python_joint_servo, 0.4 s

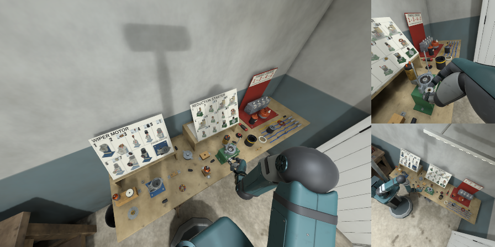R joints -46 50 131 -59 64, 386 397 207, -2 76 -65, 100 1 -1, 6, tips 16 31 125, 16 60 126, 7 45 63. Torso joints 834. Base. Head 62 50. Camera -24 241 961, 30 57 -76, 88 -47 0
arm.servo_j([-0.811, 0.872, 2.288, -1.037, 1.109])
arm.gripper.move(0.006)
arm.move_thumb(0.016, 0.031, 0.125)
arm.move_index(0.016, 0.060, 0.126)
arm.move_middle(0.007, 0.045, 0.063)
torso.move(0.834)
base.move(0.000, 0.000, 0.000)
head.move(1.081, 0.871)

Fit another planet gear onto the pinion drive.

arm.servo_j([-0.726, 0.793, 2.103, -0.771, 1.113])
arm.gripper.move(0.000)
arm.move_thumb(0.017, 0.041, 0.123)
arm.move_index(0.017, 0.051, 0.124)
